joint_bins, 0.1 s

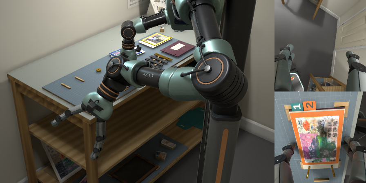R joints -25 30 95 30 -70 -139, 271 -394 28, 0 2 -100, -78 63 1, 123, tips 0 -72 145, 12 68 147, -12 68 147. L joints -40 70 138 7 -70 -143, 379 409 282, 55 31 -77, 80 -44 40, 126, tips 0 75 145, 12 -74 147, -12 -74 147. Torso joints 930. Base. Camera 186 1311 1008, 2 -85 -53, -100 -3 1

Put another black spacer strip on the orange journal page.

128 128 128 128 128 128 255 128 128 128 128 128 128 128 128 128 128 128 128 128 128 128 255 128 128 128 128 128 128 128 128 128 128 128 128 128
